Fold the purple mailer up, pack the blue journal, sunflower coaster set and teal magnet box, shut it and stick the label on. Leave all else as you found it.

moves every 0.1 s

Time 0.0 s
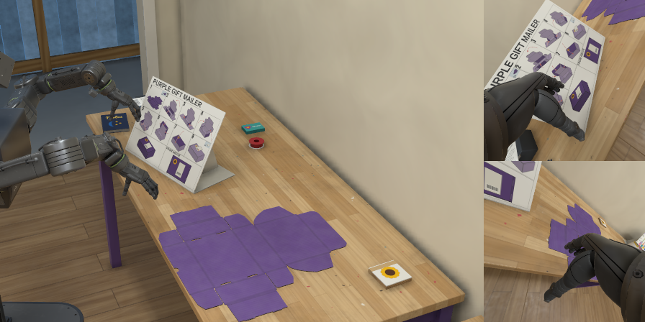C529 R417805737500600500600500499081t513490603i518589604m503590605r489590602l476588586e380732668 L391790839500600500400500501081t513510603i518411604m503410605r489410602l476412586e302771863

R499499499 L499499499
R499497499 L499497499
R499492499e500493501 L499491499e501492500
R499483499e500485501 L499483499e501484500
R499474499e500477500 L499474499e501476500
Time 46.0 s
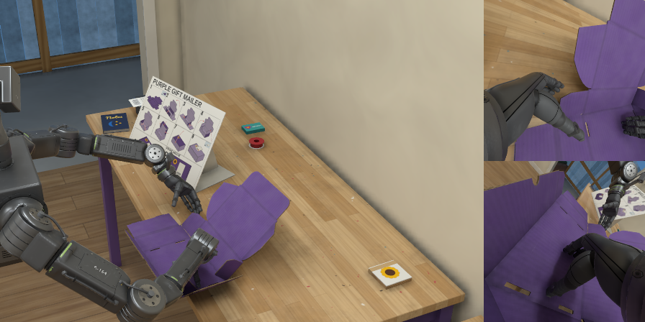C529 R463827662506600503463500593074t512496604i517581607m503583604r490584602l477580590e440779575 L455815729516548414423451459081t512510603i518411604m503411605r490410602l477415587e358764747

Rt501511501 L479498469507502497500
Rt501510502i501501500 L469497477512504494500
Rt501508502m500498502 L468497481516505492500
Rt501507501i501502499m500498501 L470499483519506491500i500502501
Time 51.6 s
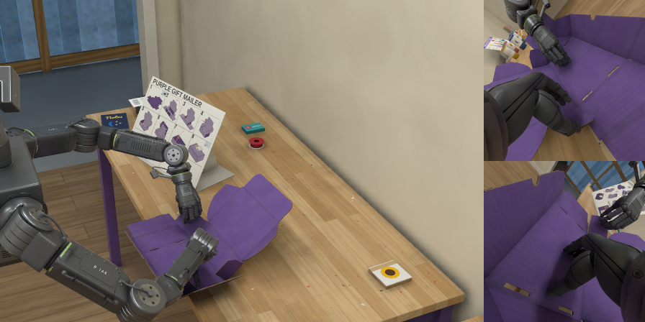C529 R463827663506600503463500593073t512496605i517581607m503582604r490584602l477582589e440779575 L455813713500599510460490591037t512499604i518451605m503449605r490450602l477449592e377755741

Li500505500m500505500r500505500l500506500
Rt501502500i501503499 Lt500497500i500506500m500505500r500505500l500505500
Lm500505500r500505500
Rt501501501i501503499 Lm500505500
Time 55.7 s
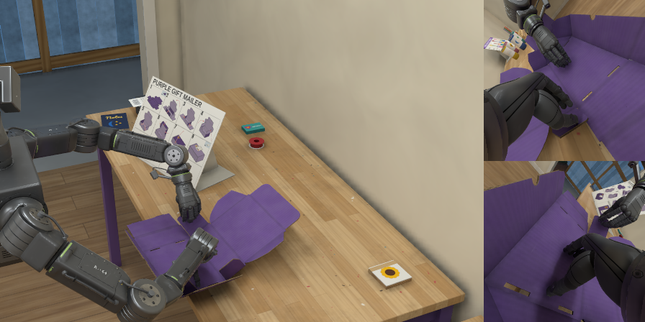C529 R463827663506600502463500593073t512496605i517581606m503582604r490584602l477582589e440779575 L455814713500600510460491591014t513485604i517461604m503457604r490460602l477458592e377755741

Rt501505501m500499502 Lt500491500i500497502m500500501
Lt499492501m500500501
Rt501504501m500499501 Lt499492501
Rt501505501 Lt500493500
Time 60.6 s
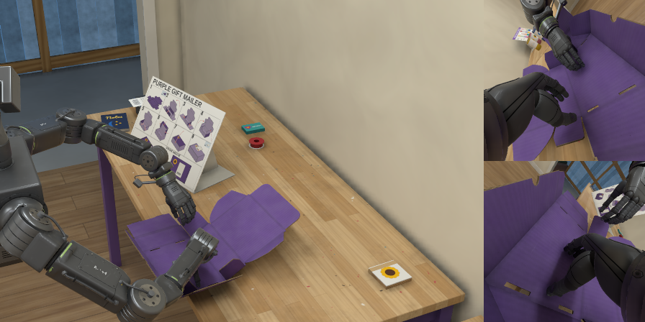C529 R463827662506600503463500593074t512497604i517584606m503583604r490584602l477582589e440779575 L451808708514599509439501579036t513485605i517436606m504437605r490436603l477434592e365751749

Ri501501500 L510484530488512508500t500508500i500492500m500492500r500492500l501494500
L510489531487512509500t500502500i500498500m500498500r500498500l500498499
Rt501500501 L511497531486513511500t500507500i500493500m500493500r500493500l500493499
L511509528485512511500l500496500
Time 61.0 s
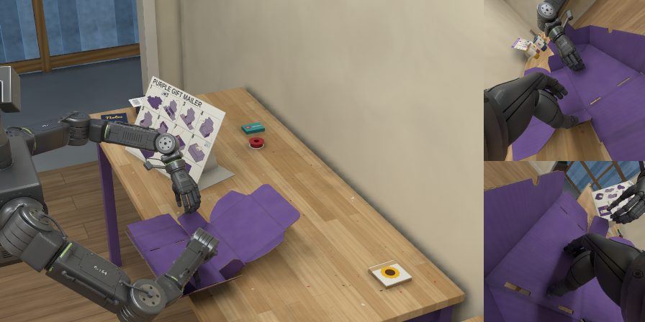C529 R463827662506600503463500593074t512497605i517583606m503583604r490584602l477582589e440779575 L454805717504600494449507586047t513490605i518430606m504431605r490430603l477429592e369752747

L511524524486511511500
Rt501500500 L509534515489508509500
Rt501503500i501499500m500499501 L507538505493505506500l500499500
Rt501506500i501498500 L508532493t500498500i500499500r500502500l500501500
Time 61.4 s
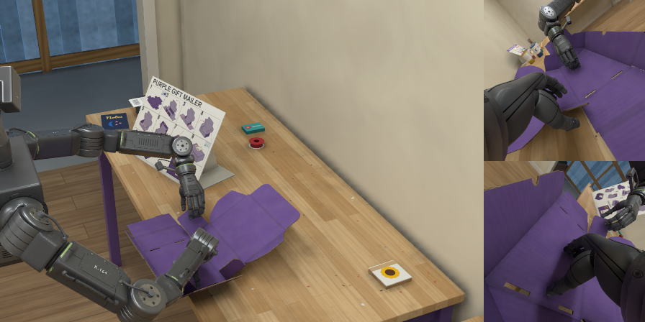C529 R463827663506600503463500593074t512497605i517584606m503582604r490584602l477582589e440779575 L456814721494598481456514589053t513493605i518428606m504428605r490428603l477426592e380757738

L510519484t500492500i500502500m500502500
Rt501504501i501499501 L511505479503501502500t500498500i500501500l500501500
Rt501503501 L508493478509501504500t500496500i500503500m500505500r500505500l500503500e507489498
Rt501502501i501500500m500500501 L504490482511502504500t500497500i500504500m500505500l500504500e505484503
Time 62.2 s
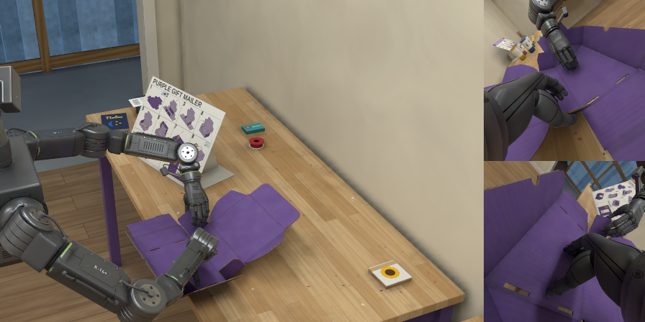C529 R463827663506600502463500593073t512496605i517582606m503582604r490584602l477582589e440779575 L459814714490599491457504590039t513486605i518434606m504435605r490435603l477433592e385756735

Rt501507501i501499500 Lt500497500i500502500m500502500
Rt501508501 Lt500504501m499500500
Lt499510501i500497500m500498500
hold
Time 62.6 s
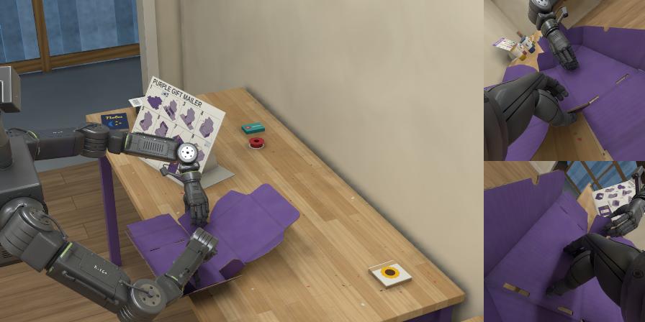C529 R463827663506600502463500593073t512496605i517582606m503582604r490584602l477582589e440779575 L459814714490599491457504590035t513484605i518436606m503436605r490435603l477433592e385756735

Lt500502500m500499500
Rt501506501
Ri501500500 Lt500498500i500502500m500501500r500502500
Rt501505501 Lt500494500i500505500m500505500r500506500l500503500
hold
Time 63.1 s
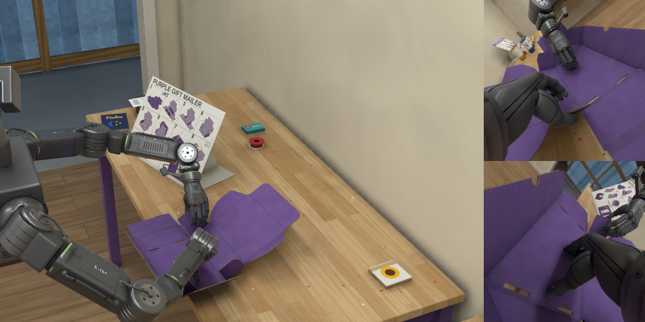C529 R463827663506600503463500593073t512496605i517582606m503582604r490584602l477582589e440779575 L459814713490599491457504590035t513485605i518437605m503437605r490437603l477434592e385756735

Ri501501500 Lt500495500i500505500m500505500r500506500
Lt500495500i500505500m500505500r500506500l500503500
Rt501504501 Li500505500m500505500r500506500
Rt501505501 Lt500495500i500505500m500505500r500506499l500503500
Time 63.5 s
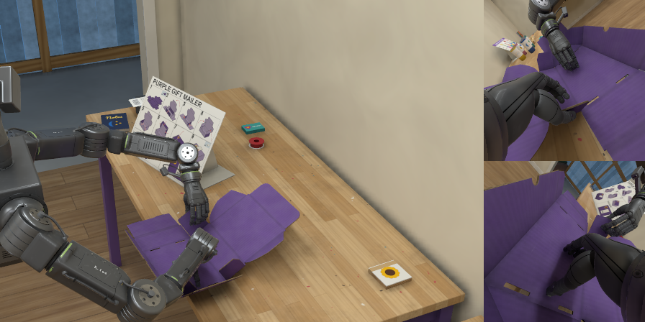C529 R463827663506600503463500593074t512496605i517583606m503582604r490584602l477582589e440779575 L459814713490599491457504590023t513479605i518444605m503443605r490445603l477438592e385756735

Rt501506501i500499500 Lt500495500i500505500m500505500r500506499l500503500
Rt501507501i500498500 Lt500495500i500505500m500505500r500506500l500504500
Lt500495500i500505500m500505500l500505500
Lt500494500i500505500m500505500r500505500l500505500
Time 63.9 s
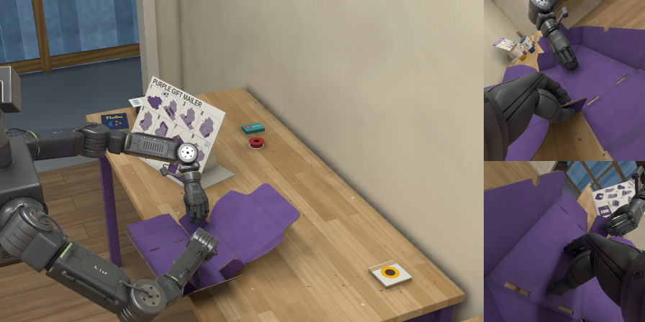C529 R463827663506600503463500593074t512497605i517584606m503583604r490584602l477582589e440779575 L459814713490599491457504590012t513474605i518449605m503449605r490451602l477442592e385756735

Rt501505501i501499501m500499501 Lt500494500i500505500m500505500r500506500l500506500
Rt501503500 Lt500494500i500505500m500505500l500506500
Rt501502500i501500500m500500501 Lt500494499i500506500m500505500l500506500
Li500504499m500501499l500507499
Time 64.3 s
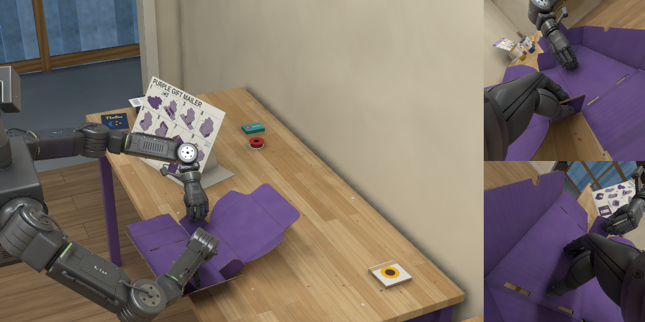C529 R463827663506600503463500593074t512497604i517584606m503583604r490584602l477582589e440779575 L459814713490599491457504590002t513469605i518455606m503455605r489456603l477449592e385756735

Rt501501501 Lt502480492i499509496m500503498r501504498l500509499
Lt504468482i499515491m500507495r501506497
Rt501501500 Lt506462476i499517489m501509495r501507497
Rt501501500 Lt506464477
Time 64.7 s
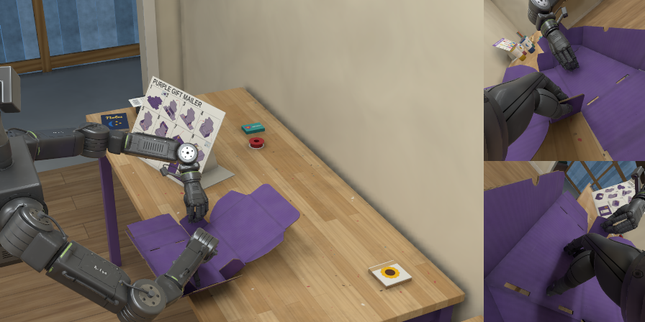C529 R463827663506600503463500593074t512497605i517584606m503582604r490584602l477582589e440779575 L459814713490599491458504591000t513466604i516457605m503456604r489456603l476457592e385756735

Rt501503500 Lt506464478i500520489m501510496l502502499
Rt501502500 Lm500510495r501508496
hold
Rt501501500
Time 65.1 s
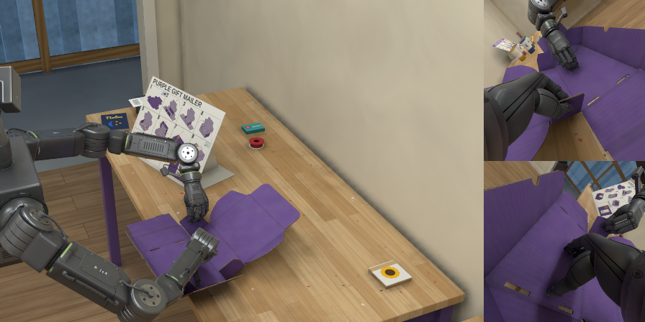C529 R463827662506600503463500593074t512497604i517584605m503583604r490584602l477582589e440779575 L459814713490599491458504591000t513466604i517457605m506456605r489456603l477457592e385756735

hold
Ri501500500
Rt501500500
L497500498504498497500m497511494
L493500494509495493500
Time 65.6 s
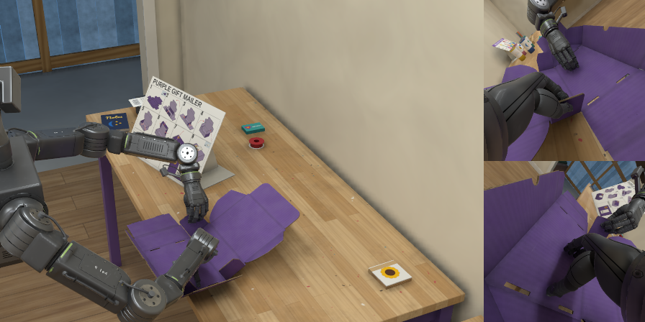C529 R463827663506600503463500593074t512496604i517584605m503583604r490584602l477582589e440779575 L459814713490599492458503591000t513466604i517457605m507456604r489457602l477457591e385756735

Rm500500501 L488501490513493488500
L485502488514491486500
L483504486513490484500
L482506484511488484500i499518490
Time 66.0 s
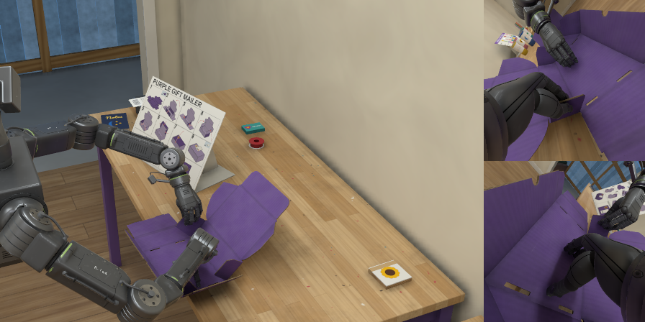C529 R463827663506600503463500593074t512496604i517584605m503583604r490584602l477582589e440779575 L455814710506599509450495586000t513467604i517458605m507457604r489456602l477457591e375753743

L482509483509487484500
L483511482507485486500
L485513482506482487500
L487515481504479489500t507462477i499517491r502507497l500502499
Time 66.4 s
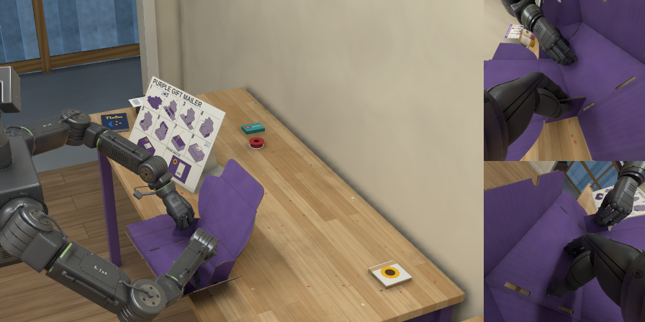C529 R463827662506600503463500593074t512496604i517584605m503583604r490584602l477582589e440779575 L452816706518596520438495579000t512467605i517458604m507457604r489456602l478456592e368751747

L490516484502480491500
L494515487500483493500
L496515492499488495500t508462476i499516491l498502500
L498515496
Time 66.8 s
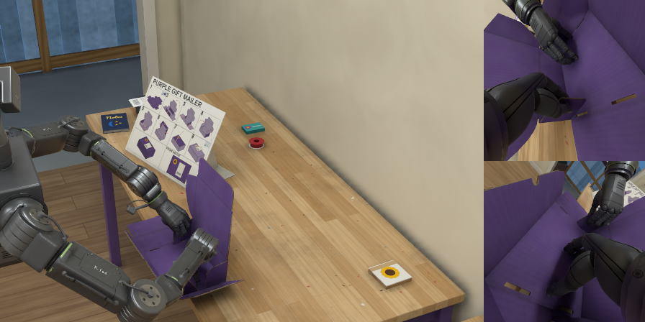C529 R463827662506600503463500593074t512496604i517584605m503583604r490584602l477582589e440779575 L450820701522594527425499566000t511467605i517458605m507457604r489457602l478456592e366757747

L498516498
L499517500
L500515501t509462476i499517491m498511494r501505498l499503499
hold
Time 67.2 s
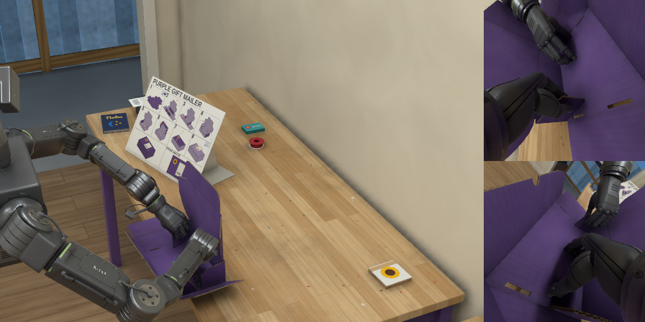C529 R463827662506600503463500593074t511497604i517584605m503583604r490584602l477582589e440779575 L450822700523593527423501564000t512467604i517458605m506458603r489457602l476457592e365759746

Lt507463476i499519489m498508496r501504498l501502500
hold
hold
hold
R501495499498500501500 L501514503
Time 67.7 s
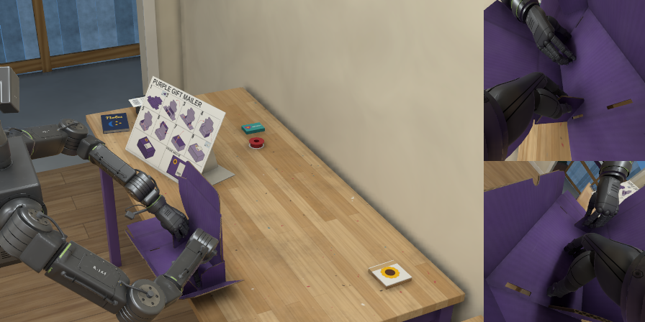C529 R463827662506600503464500593074t511497604i516584605m503583604r490584602l477582589e440779575 L450822700523593527423501564000t511466604i517457605m501457603r490457601l476457592e365759746

R501475498499501501500i501500500 L501516503
R500455495501505502500m501500501e509482485 Le502502498
R499439492502510501500t500498500m500501500r500501500l500502499 L499515504
R497438487503516501500t500496500i500502500m500503500r500503500l500504498
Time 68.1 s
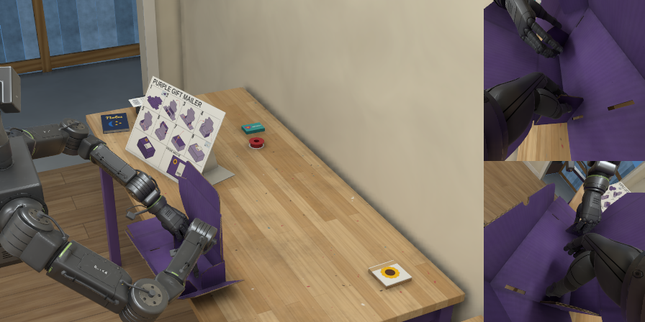C529 R463815660505600503469498595076t513495604i518584605m503584605r490585602l477583589e442775571 L450822700524594527423501564000t511466604i517457605m501457603r490458601l477458592e366759746

R497444483503520501500t500498500i500501500m500502500r500501500l500502499
R497456481504522502500t500497499i500502499m500503500r500503500l499503498
R499467480505522502500t500498500i500501500
R501478479506522502500t500497499i500503499m500503500r500503500l499503499
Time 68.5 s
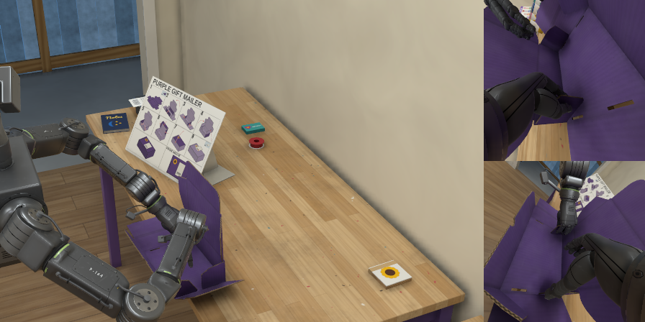C529 R462801655505600507492494599081t512492604i518587605m503587605r490588602l476586587e442770561 L450822700523594527423501564000t511466604i517457605m501457603r490458601l477458592e366759746

R503485478508521503500t500499500i500501500m500501500r499500500l500501500
R506489477511520503500t500498499i500502499m500503500r500502500l500501499
R508492476513520504500t500500501i500499500m500500501r500499500l500499500
R511494476515520504500t500497499i500502499m500503499r500503499l500502498
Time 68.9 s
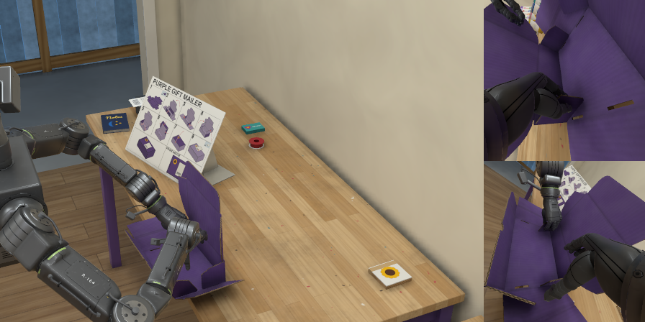C529 R464797647504598517514483597081t512490603i518585605m503589605r489589602l477585587e437769550 L450822700523594527423501564000t511466604i517457605m501457603r490458601l477458592e366759746

R512495477515520504500t500500501i500502499m500499500r501500500l500502499
R513496479516520504500t500498499i500506498m500502499r500503499l499505497
R514497481516519503500l500503498
R514498485516519502500l500503498
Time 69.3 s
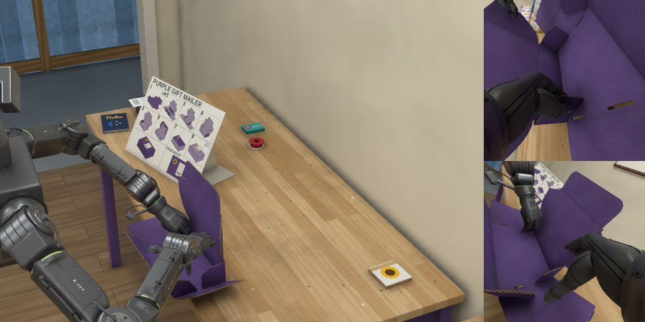C529 R468795641505594532535468588081t512488603i518590604m503590604r490591601l477587586e431768540 L450822700523594527423501564000t511466604i517457605m501457603r490458601l477458592e366759746

R514500489514519502500m500501500
R513502494513519501500
R513503498513520499500l499502499
R512505501512521498500
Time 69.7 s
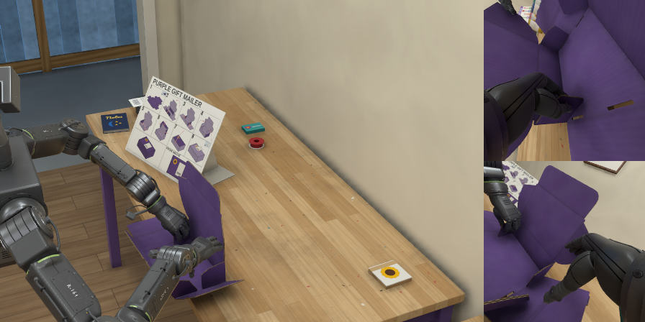C529 R472795639512589544552456573081t512488602i518591603m503591605r489592601l477589585e425771536 L450822700523594527423501564000t511466604i517457605m501457603r490458601l477458592e366759746

R512506503511521496500
R513507504509519496500
R516506505507515497500
R522504509504510498500 L499515504
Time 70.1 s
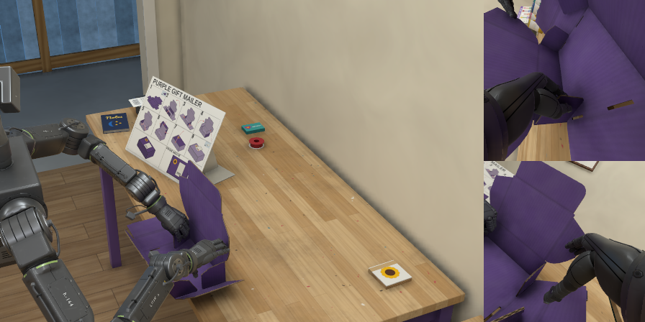C529 R476797640524584550563448558081t512487602i518591603m503591605r490591601l476590585e418782539 L450822700524593527423501564000t511466604i517457605m501457603r490458601l476458592e366759746

R527503513
R523502512r499501500
hold
R499501501
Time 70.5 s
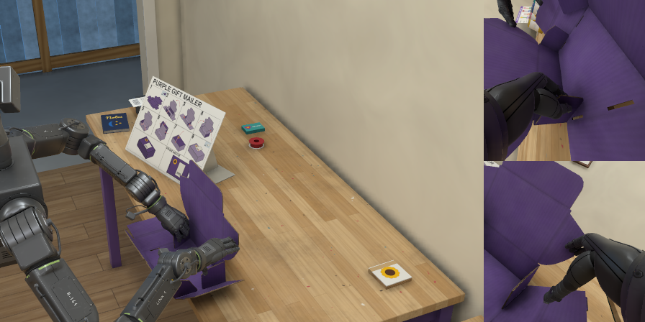C529 R482797643526583550564447555081t512487602i518591603m503591605r489591601l476590585e420785544 L450822700524593527423501564000t511466604i517457605m501457603r490458601l476458592e366759746

R484501494r499502500
R467501482
R455502471501501500500
R451505460503501501500r501500500
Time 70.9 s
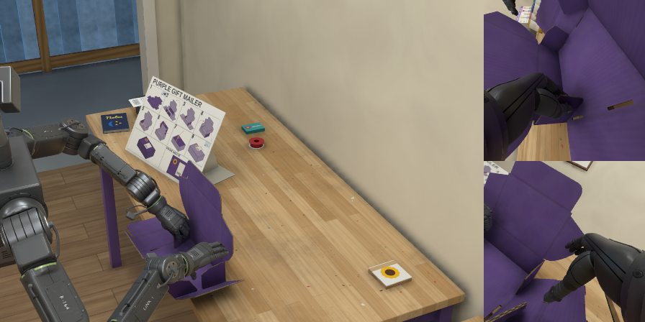C529 R473797637526583550565446554081t512487602i518591603m503591605r489593601l476590585e414785538 L450822700524594527423501564000t511466604i517457605m501457603r490458601l476458592e366759746

R451507454505501502500r501499500
R456510451507500503500
R459514451508500502500
R463525452511499501500
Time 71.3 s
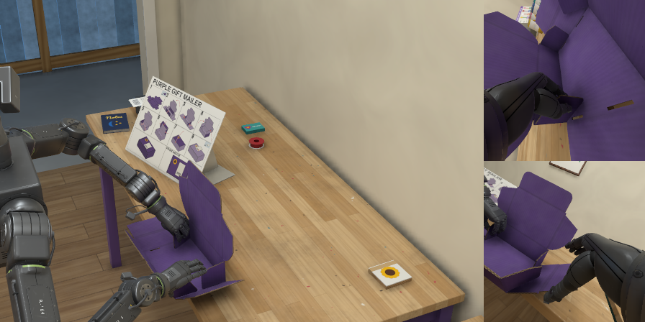C529 R459800621525579556566444549081t512487602i518591603m503591605r490592601l476590585e397778523 L450822700524593527423501564000t511466604i517457605m501457603r490458601l476458592e366759746

R466536454513499500500
R473549458513498499500
R480558465511499498500
R491564474508499498500
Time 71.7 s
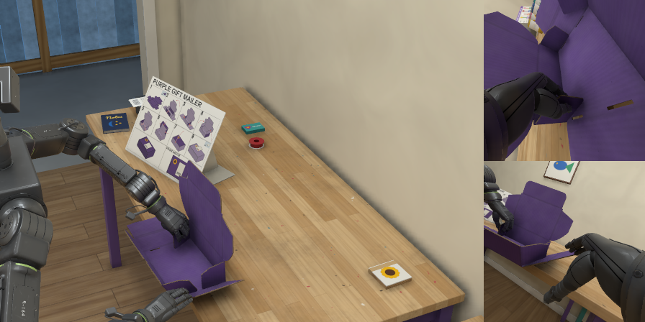C529 R452814609525570567565437542081t512488602i518591603m503591605r490592601l476590585e381773518 L450822700524593527423501564000t511466604i517457605m501457603r490457601l476458592e366759746

R503564484505500498500
R520548498
R532527511500501499500
R530505521499502500500
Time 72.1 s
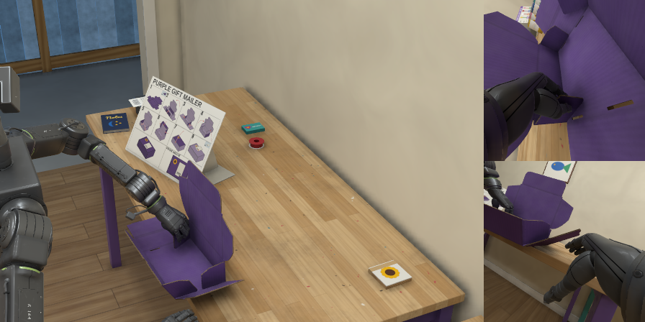C529 R455827607527567569563434540081t512488602i518591603m503591605r490592601l476590585e383780522 L450822700524593527423501564000t511466604i517457605m501457603r490457601l476458592e366759746

R520489526499503500500
R507476531499505500500
R497467535500506500500
R487466539500509499500
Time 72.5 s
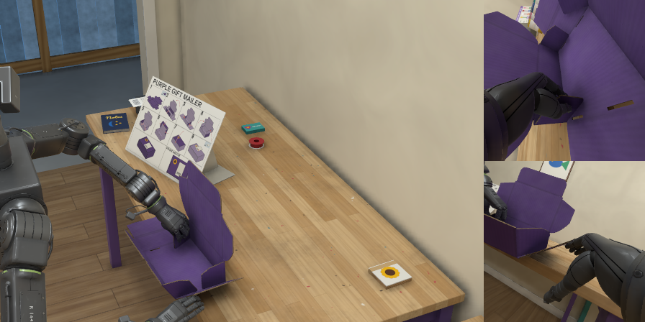C529 R459821617530568567565434537081t512488602i517591603m503591605r490592601l476590585e384785526 L450822700524593527423501564000t511466604i517457605m501457603r490457601l476458592e366759746

R480469542499512498500
R475478542499517497500
R475485540498521497500
R478491537497524498500i501500500
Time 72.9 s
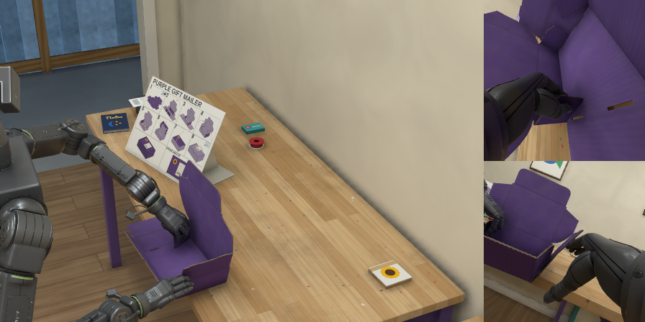C529 R452814628543567560569432526081t512488602i515591603m503591605r490592601l476590585e366798542 L450822700523593527423501564000t511466604i517457605m501457603r490458601l476458592e366759746

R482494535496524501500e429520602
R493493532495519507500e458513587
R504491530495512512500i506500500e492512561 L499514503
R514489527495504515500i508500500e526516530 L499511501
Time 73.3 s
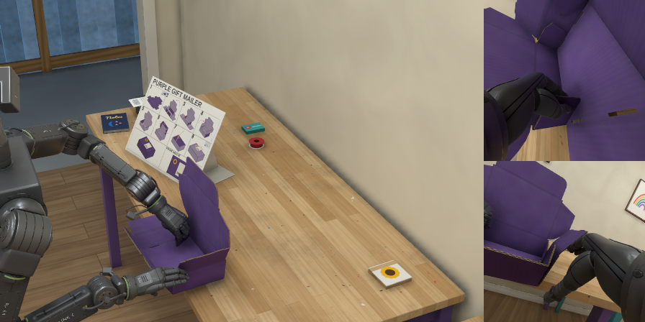C529 R449812636549572548578438513081t512488602i512589604m502591605r490592601l476590585e348804569 L450823701523594527423501564000t510466604i517456605m501457604r490459601l477459592e366759746

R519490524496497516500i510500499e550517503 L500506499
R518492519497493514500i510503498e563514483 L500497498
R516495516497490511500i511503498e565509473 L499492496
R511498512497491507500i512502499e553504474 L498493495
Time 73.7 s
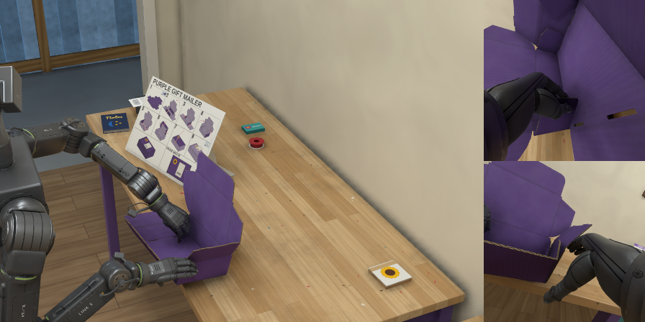C529 R454809641537579549585450517081t512488602i515592601m503592604r490592601l476590585e362808569 L451821703522594527422500563000t510466604i517455605m501458604r490459601l477459592e366758747

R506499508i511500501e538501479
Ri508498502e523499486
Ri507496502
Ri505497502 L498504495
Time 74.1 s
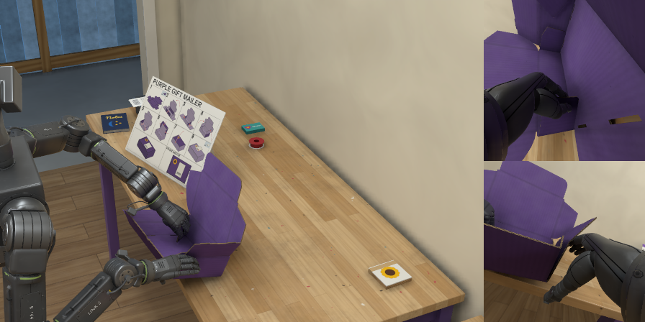C529 R455809642533580549585452521081t512487602i522591603m503591605r490592601l476590585e371808564 L450820702522594527423500563000t511466604i517455605m501458604r490459601l477459592e366757747

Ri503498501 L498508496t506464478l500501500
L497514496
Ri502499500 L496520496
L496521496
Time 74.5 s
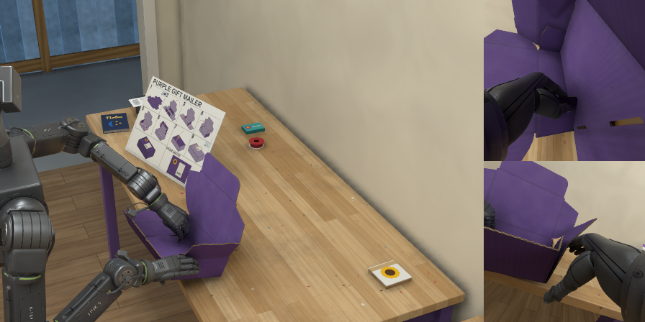C529 R455809642533580549585452521081t512488602i521588604m503591605r490592601l476590585e371808564 L451821702523594527423501563000t510465604i517454606m501458604r490460600l477460592e366758747

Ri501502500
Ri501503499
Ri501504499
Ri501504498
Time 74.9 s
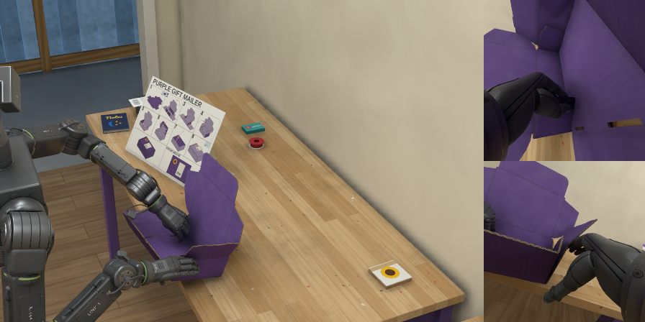C529 R455809642533580550585452521081t512488602i519589604m503591605r490592601l476590585e371808564 L451822702523593527422501563000t510465603i517453606m501457604r490460600l477460592e366759746

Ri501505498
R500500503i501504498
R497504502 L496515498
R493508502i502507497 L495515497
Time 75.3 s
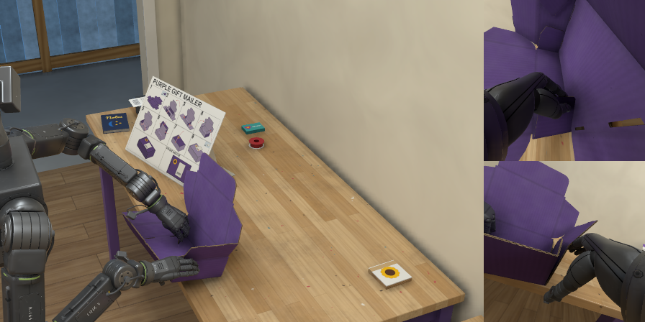C529 R454810642533580550585452521081t512488602i517588605m503591605r490592601l476590585e371808564 L450823701523593527422501563000t510465603i517453606m501458604r490460600l477460592e366759746

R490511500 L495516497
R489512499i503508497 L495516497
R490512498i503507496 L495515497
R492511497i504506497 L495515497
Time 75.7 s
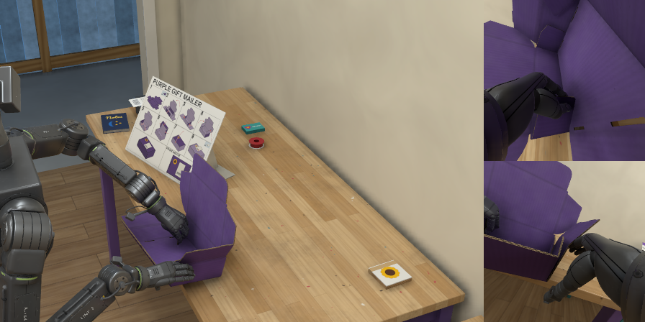C529 R452813641533580550585452521081t512488602i516592603m503591605r490592601l476590585e366807562 L450823701523593527422501563000t510465603i517453606m501458604r490460600l477460592e365759746

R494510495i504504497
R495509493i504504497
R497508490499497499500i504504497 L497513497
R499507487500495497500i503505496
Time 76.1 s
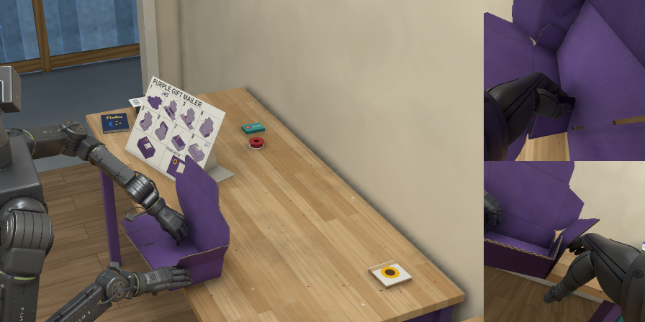C529 R450816638533580550585452522081t512487602i519591603m503591605r490592601l476590585e364806559 L449824701523594527423501563000t511465603i517453606m502458603r490461600l477460592e365760746

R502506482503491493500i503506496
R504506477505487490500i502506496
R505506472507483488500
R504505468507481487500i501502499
